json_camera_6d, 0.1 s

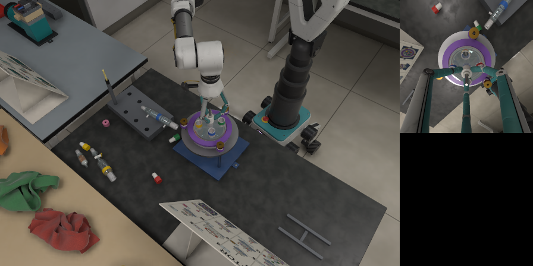R 38 -56 1145, 3 57 82, 46 -74 49, 20, tips 0 -16 198, 14 10 199, -13 8 199. Base. Camera 1130, -2 -57 -82
{"arm": {"position": [0.038, -0.056, 1.145], "rotation": [-0.888, -0.365, 0.280, 0.460, -0.738, 0.494], "gripper": 0.020, "thumb": [0.000, -0.016, 0.198], "index": [0.014, 0.010, 0.199], "middle": [-0.013, 0.008, 0.199]}, "base": [0.000, 0.000, 0.000]}

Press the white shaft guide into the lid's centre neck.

{"arm": {"position": [0.038, -0.049, 1.156], "rotation": [-0.888, -0.366, 0.280, 0.460, -0.739, 0.492], "gripper": 0.005, "thumb": [0.000, 0.007, 0.189], "index": [-0.016, -0.012, 0.183], "middle": [0.017, -0.008, 0.185]}, "base": [0.000, 0.000, 0.000]}
